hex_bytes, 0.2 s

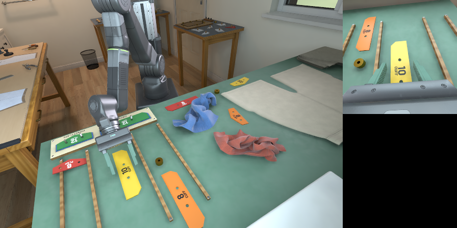R -194 496 370, 34 64 -69, -90 0 -44, 65. Base. Camera 1302, -5 61 79, 100 8 0

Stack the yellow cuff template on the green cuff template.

7B07FF84180C7FE7F8692800800800
